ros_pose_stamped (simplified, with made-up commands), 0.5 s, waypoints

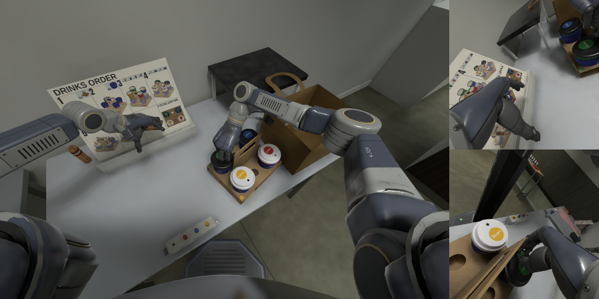R 450 -10 160, -4 8 -100, -86 50 8, 2, tips 15 39 124, 25 56 126, 6 56 125, -10 43 56, -22 42 51. L 502 279 204, 0 0 -100, -88 48 0, 96, tips 15 12 123, 24 -106 124, 6 -106 125, -10 -40 66, -21 -39 60. Base. Head 0 56. Camera 105 1 720, 56 0 -83, 0 -100 0
right_pose: {position: {x: 0.4501, y: -0.0095, z: 0.1603}, orientation: {x: -0.496, y: 0.867, z: 0.047, w: 0.003}}
right_gripper: {position: 0.0022}
right_thumb: {thumb_x: 0.0150, thumb_y: 0.0388, thumb_z: 0.1241}
right_index: {index_x: 0.0246, index_y: 0.0563, index_z: 0.1258}
right_middle: {middle_x: 0.0055, middle_y: 0.0557, middle_z: 0.1247}
right_ring: {ring_x: -0.0099, ring_y: 0.0432, ring_z: 0.0561}
right_little: {little_x: -0.0220, little_y: 0.0416, little_z: 0.0507}
left_pose: {position: {x: 0.5016, y: 0.2795, z: 0.2041}, orientation: {x: -0.508, y: 0.861, z: 0.000, w: 0.000}}
left_gripper: {position: 0.0960}
left_thumb: {thumb_x: 0.0151, thumb_y: 0.0121, thumb_z: 0.1227}
left_index: {index_x: 0.0239, index_y: -0.1064, index_z: 0.1241}
left_middle: {middle_x: 0.0062, middle_y: -0.1065, middle_z: 0.1250}
left_ring: {ring_x: -0.0097, ring_y: -0.0403, ring_z: 0.0660}
left_little: {little_x: -0.0212, little_y: -0.0387, little_z: 0.0599}
base: {forward: 0.0000, left: 0.0000, turn_left: 0.000}
head: {pan: 0.000, tilt: 0.977}

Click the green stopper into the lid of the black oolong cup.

right_pose: {position: {x: 0.4497, y: -0.0088, z: 0.1348}, orientation: {x: -0.496, y: 0.867, z: 0.046, w: 0.004}}
right_gripper: {position: 0.0003}
right_thumb: {thumb_x: 0.0159, thumb_y: 0.0517, thumb_z: 0.1192}
right_index: {index_x: 0.0227, index_y: 0.0482, index_z: 0.1227}
right_middle: {middle_x: 0.0054, middle_y: 0.0490, middle_z: 0.1217}
right_ring: {ring_x: -0.0101, ring_y: 0.0430, ring_z: 0.0560}
right_little: {little_x: -0.0217, little_y: 0.0416, little_z: 0.0506}
left_pose: {position: {x: 0.5011, y: 0.2794, z: 0.2044}, orientation: {x: -0.508, y: 0.861, z: 0.000, w: 0.000}}
left_thumb: {thumb_x: 0.0152, thumb_y: 0.0124, thumb_z: 0.1226}
left_middle: {middle_x: 0.0061, middle_y: -0.1069, middle_z: 0.1249}
left_ring: {ring_x: -0.0098, ring_y: -0.0404, ring_z: 0.0657}
left_little: {little_x: -0.0210, little_y: -0.0387, little_z: 0.0601}
base: {forward: -0.0001, left: 0.0000, turn_left: 0.000}
